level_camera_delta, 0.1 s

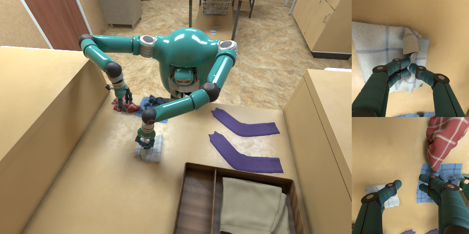R -309 724 703, 0 100 0, 21 0 98, 36, tips 0 -27 146, 12 26 147, -12 26 147. L -211 848 517, -27 96 -5, -96 -26 12, 0, tips 0 6 142, 12 -7 145, -12 -7 145. Base. Camera 878, -4 77 64, 100 5 0

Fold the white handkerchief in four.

R500500500500500500501t500500500i500499500m500500500 L486501502500500500513t500514503i500488501m500489502
